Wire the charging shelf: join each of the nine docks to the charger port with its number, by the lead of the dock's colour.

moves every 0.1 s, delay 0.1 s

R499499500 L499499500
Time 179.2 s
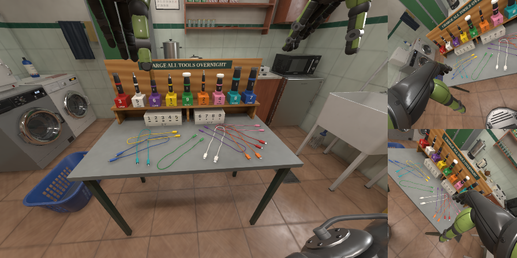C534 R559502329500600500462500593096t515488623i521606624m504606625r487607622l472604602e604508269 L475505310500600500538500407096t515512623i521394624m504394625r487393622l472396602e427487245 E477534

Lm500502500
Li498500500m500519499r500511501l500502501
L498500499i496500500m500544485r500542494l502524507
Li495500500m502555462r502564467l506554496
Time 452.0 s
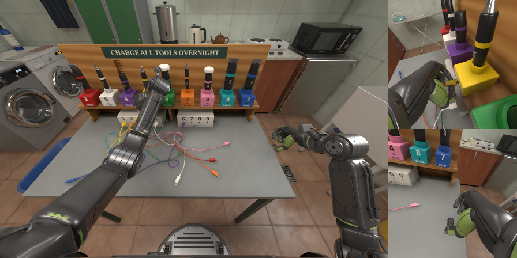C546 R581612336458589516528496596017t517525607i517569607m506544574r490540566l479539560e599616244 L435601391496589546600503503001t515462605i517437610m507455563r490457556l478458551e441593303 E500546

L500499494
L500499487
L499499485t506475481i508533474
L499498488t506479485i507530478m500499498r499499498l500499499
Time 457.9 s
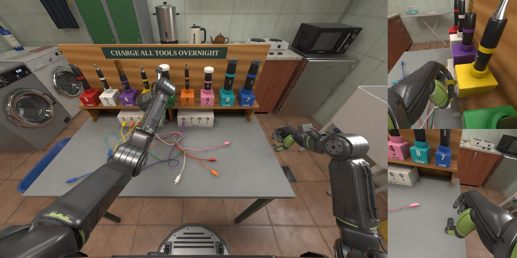C546 R581612336458589516528496596017t517525607i517569607m506544574r490540566l479539560e599616244 L435601393488583554598502519001t514461604i518436610m507454562r490456556l478458550e446591305 E500546

L499499504
hold
hold
hold
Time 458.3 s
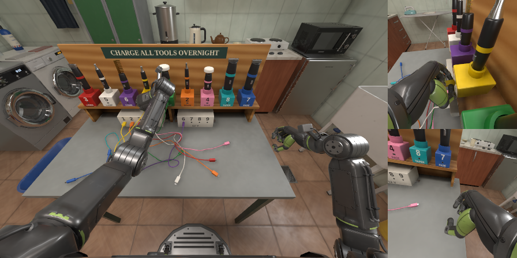C546 R581612336458589516528496596017t517525607i517569607m506544574r490540566l479539560e599616244 L435601394488583554598503518001t515461604i518436610m507454562r490456556l478458550e445591304 E500546

hold
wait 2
L499499500
L499498499500502500500
L498498498e494502499
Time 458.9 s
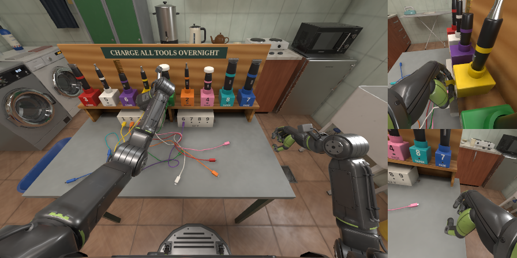C546 R581612335458589516528496596017t517525607i517569607m506544574r490540566l479539560e599615243 L435601393489583554599503517001t515461604i518437610m507454562r490456556l478458550e445592304 E500546

hold
L498498498t507477483i508534473
Lt506480486i507531477m500500499r500500499l500499499
Lt505484489i506528481m500500498r500499498
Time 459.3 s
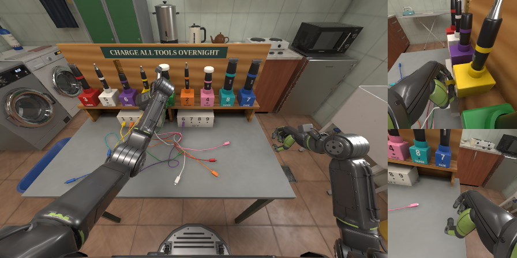C546 R581612335458589516528496596017t517525607i517569607m506544574r490540566l479539560e599615243 L435601393489583554599503516001t515462604i518437610m507454562r490456556l478458550e444592303 E500546

Lt504487492i505524485
Lt504489494i504522488r500500499
Lm500500501r500501500l500500501
L500499499500501500500i504519488r500501501
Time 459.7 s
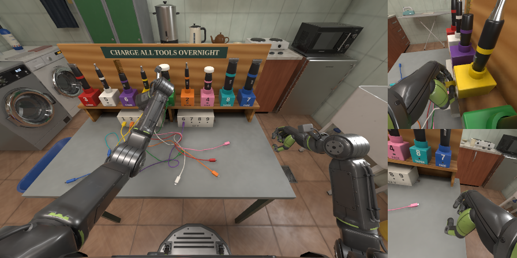C546 R581612335458589516528496596017t517525607i517569607m506544574r490540566l479539560e599615243 L435601393489583554599503516003t516465605i518440610m507454561r490456554l478457549e444592304 E500546

L501499499t503491496i503514491m500501504r500502502l501502502
Lt502500500i501503495m500500507r500501505l501503505
L502499500t501506501i499496497m500501508r500502507l501503506
L503497500t500507501i495494498m500500506r500502506l501502507
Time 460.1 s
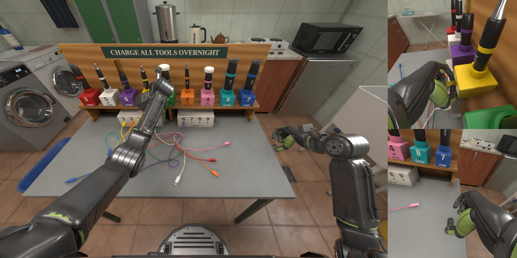C546 R581612335458589516528496596017t517525607i517569607m506544574r490540566l479539560e599615243 L435601393489583554599503516005t518466606i520439608m507455568r490458559l478460554e444592303 E500546

L503492497t500507501i497495499m500500505r500501505
L502488493t499506500i497494499m500501505r500500504l501500503
L500488486i498494499r500500503
L498491478i499497500
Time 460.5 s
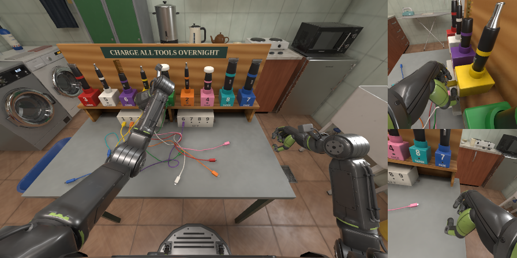C546 R581612335458589516528496596017t517525607i517569607m506544574r490540566l479539560e599615243 L436597390489583554599503515016t517474606i517430607m507456574r490459565l479461559e443593303 E500546

L498492469
L499494462500501500500i500502500
L502498459500505500500e505530478
L505503460499509500500i500501500e514533473
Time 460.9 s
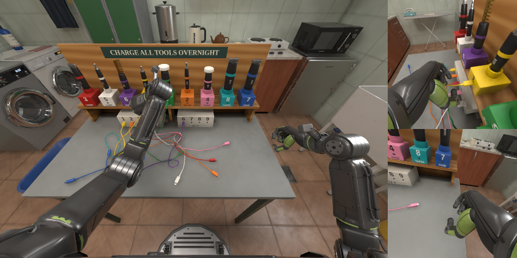C546 R581612335458589516528496596017t517525607i517569607m506544574r490540566l479539560e599615243 L436595375491583555599503512017t517475606i517431607m507456574r490460566l479461559e442603296 E500546

L508509469498513500500e508528474
L510514480498516500500
L511516485498518500500
L512516486498518500500
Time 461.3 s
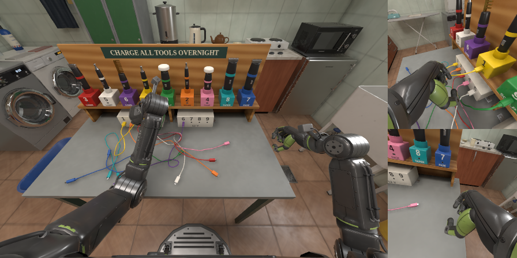C546 R581612335458589516528496596017t517525607i517569607m506544574r490540566l479539560e599615243 L441601365504585553599503488017t517475606i517431608m507456574r490460566l479461559e442614285 E500546

L513516485498518500500
L513516485499519500500
L513516486499519501500
L512516486499518501500e487512480
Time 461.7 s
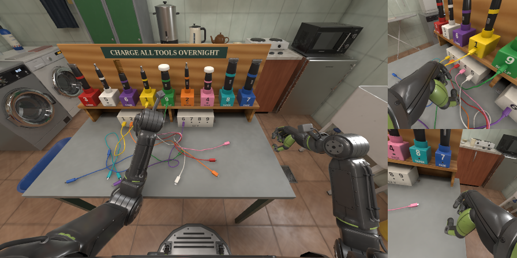C546 R581612335458589516528496596017t517525607i517569607m506544574r490540566l479539560e599615243 L448608358517586548592504461017t517475606i517431608m507456574r490460566l479461559e439621275 E500546

L512515487499518500500e481509482
L512515487498518500500e472505485
L513516486498518501500e469502486
L512516486499518501500e475503484
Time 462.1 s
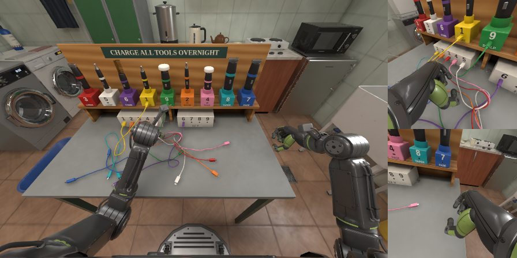C546 R581612336458589516528496596017t517525607i517569607m506544574r490540566l479539560e599615244 L454615353528587540578504437017t517475606i517431608m507456574r490460566l479461559e428624268 E500546

L512514487499517501500e483504483
L511512488499515501500e487503485
L508510491499512500500
L505507493500508500500
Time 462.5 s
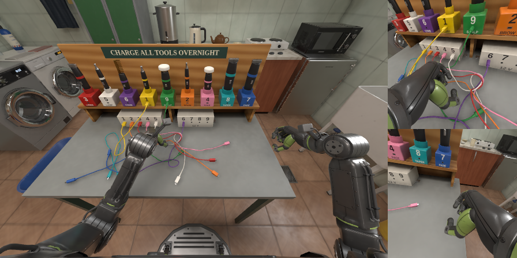C546 R581612336458589516528496596017t517525607i517569607m506544574r490540566l479539560e599615244 L460621348535588531561504421017t517475606i517431608m507456574r490460566l479461559e422625262 E500546

L502503496500504500500
hold
L499499500
hold
hold
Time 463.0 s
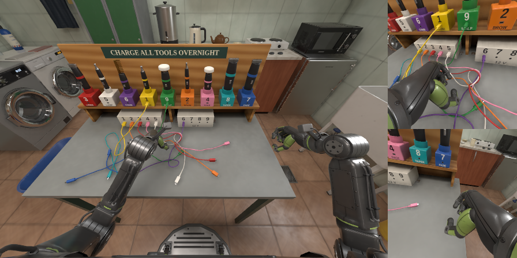C546 R581612336458589516528496596017t517525607i517569607m506544574r490540566l479539560e599615244 L461622347536589530559504419017t517475606i517431608m507456574r490460566l479461559e421625261 E500546

hold
L500499498500504500500
L501499497500509500500
L502499495500512500500
L503499493501515500500
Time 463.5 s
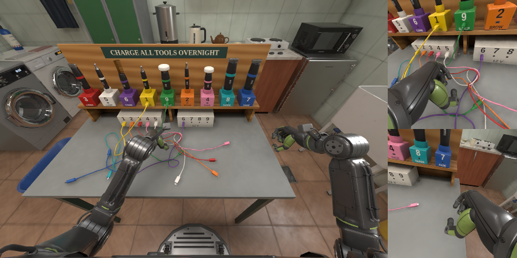C546 R581612336458589516528496596017t517525607i517569607m506544574r490540566l479539560e599615244 L461622346538589526551504414017t517475606i517431608m507456574r490460566l479461559e418625260 E500546

L504499493501518499500
L504498493500519499500
L504499493500519500500
L504499494500518500500
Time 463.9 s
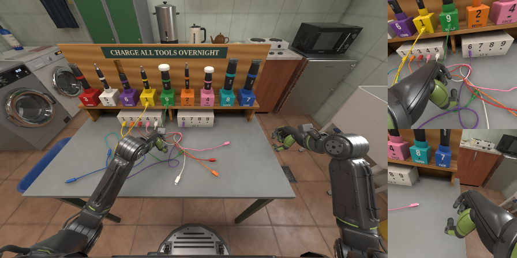C546 R581612336458589516528496596017t517525607i517569607m506544574r490540566l479539560e599615244 L464622343544589516527504404017t517475606i517431608m507456574r490460566l479461559e410622259 E500546

L505498493500518499500
L505498493500519499500
L505499493500519500500
L505499493500519500500
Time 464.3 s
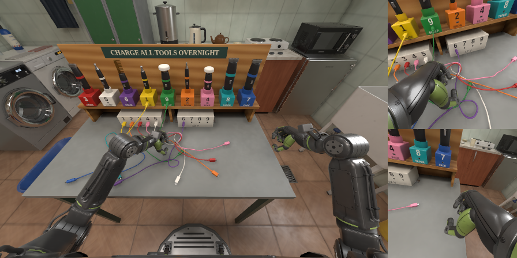C546 R581612336458589516528496596017t517525607i517569607m506544574r490540566l479539560e599615244 L466622340547588503498504400017t517475606i517431608m507456574r490460566l479461559e403618260 E500546

L505499493500518500500
L505499494500518499500
L505499493500519499500
L505498493501519500500
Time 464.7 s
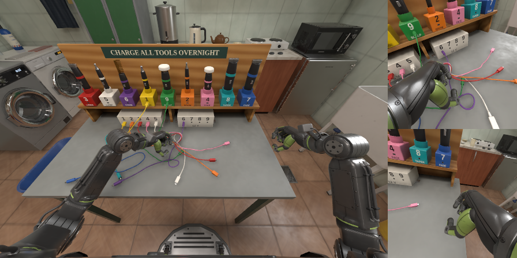C546 R581612336458589516528496596017t517525607i517569607m506544574r490540566l479539560e599615244 L469622336546588489470504405017t517475606i517431608m507456574r490460566l479461559e400615263 E500546

L506498493500518500500
L506499493500518500500
L506499493500519499500
L506499493500519499500
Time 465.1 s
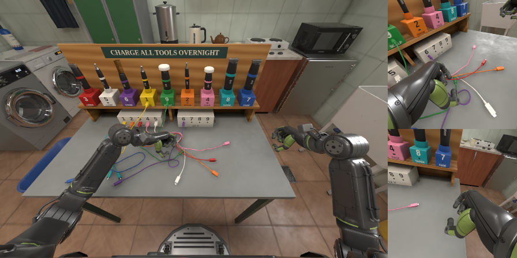C546 R581612336458589516528496596017t517525607i517569607m506544574r490540566l479539560e599615244 L471622333541589477444504417017t517475606i517431608m507456574r490460566l479461559e399612268 E500546

L506499493500518500500
L506499493500518500500
L506498493500519500500
L507498493500519500500
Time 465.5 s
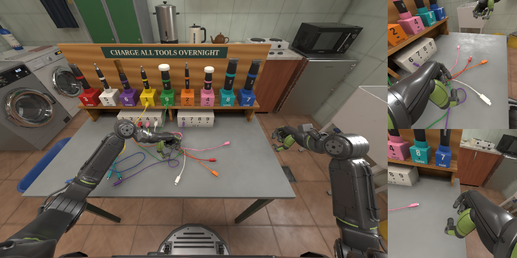C546 R581612336458589516528496596017t517525607i517569607m506544574r490540566l479539560e599615243 L474622330533588467423504436017t517475606i517431608m507456574r490460566l479461559e402610274 E500546

L507499493500518500500
L506499492500518500500
L506498492500519500500
L506498492500519500500
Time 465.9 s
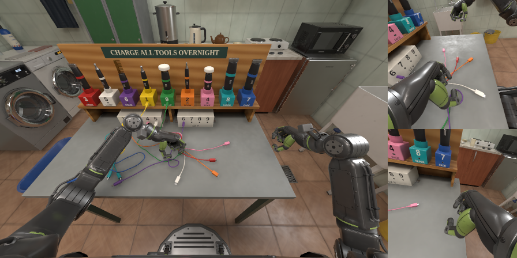C546 R581612336458589516528496596017t517525607i517569607m506544574r490540566l479539560e599615243 L477622326522588459408504460017t517475606i517431608m507456574r490460566l479461559e406607281 E500546

L506499492500518500500
L507499492500518500500
L507498492500519500500
L507498492500519500500
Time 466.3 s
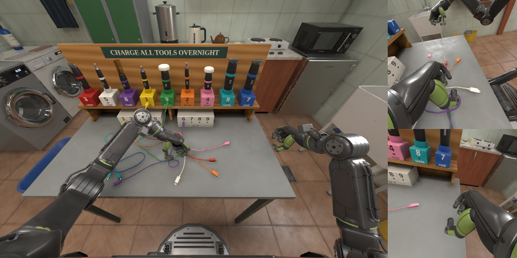C546 R581612335458589516528496596017t517525607i517569607m506544574r490540566l479539560e599615243 L479621323509588454401504488017t517475606i517431608m507456574r490460566l479461559e412605287 E500546

L506499492500518500500e510489515
L506500491500518500500e504484516
L505504490500517500500e504486514
L504508488500515500500e506494508
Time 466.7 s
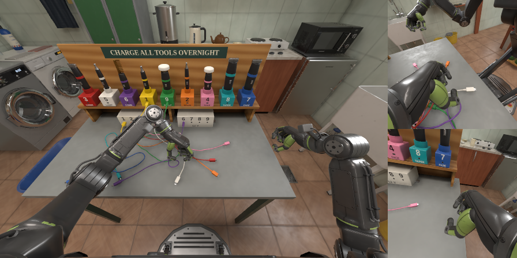C546 R581612335458589516528496596017t517525607i517569607m506544574r490540566l479539560e599615243 L482622319495588453401504516017t517475606i517431608m507456574r490460566l479461559e416599294 E500546

L501512487500510500500
L499514488500505500500
L498510493500502500500
hold
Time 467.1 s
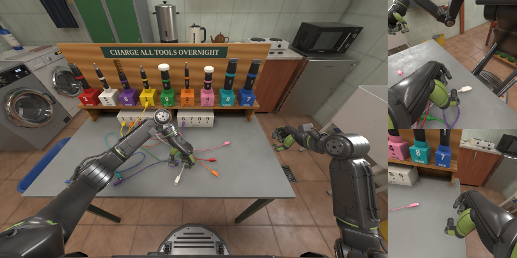C546 R581611335458589516528496596017t517525607i517569607m506544574r490540566l479539560e599615243 L482627315489588454404503529017t517475606i517431608m507456574r490460566l479461559e416601293 E500546

hold
hold
hold
L496506493500502499500
L492514487500504499500t501496499i501504499m500500499r500500499
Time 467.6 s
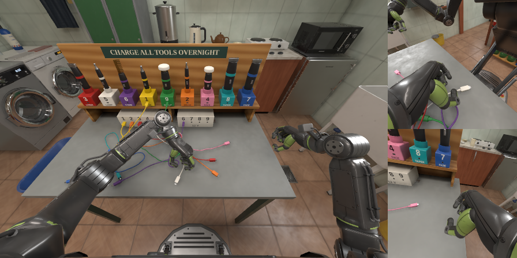C546 R581611335458589516528496596017t517525607i517569607m506544574r490540566l479539560e599615243 L482628315489588454405504530017t517475606i517431608m507456574r490460566l479461559e416601292 E500546

L491518485500505500500t500499500i500501500m499500500r500500501
L492517486500505500500t501495499i501505498m500500499r500500499l500500499
L495514491500503500500t500501501i500499501m500500501r500500501l500500501
L497511495
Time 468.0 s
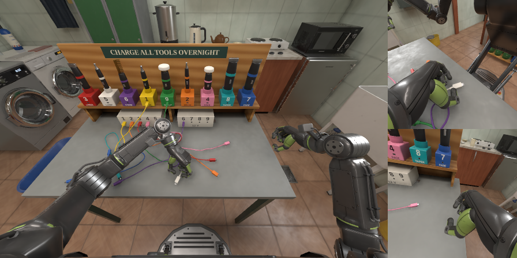C546 R581611335458589516528496596017t517525607i517569607m506544574r490540566l479539560e599615244 L479635309486588455407504537012t517472605i518434606m506456574r490460566l479461559e414605289 E500546

L498510498500501500500l500500501
L499510499
hold
L499502499
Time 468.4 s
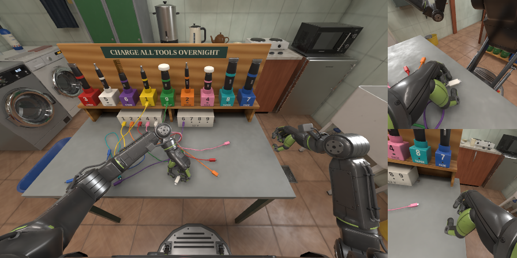C546 R581611335458589516528496596017t517525607i517569607m506544574r490540566l479539560e599615244 L479640309485588455407504538015t518474606i518432608m506456575r490460566l478461560e414605288 E500546

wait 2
Lt498500501
L499501499t499496501i500505500
hold
Lt499496501i500505500
L500501498i501505500
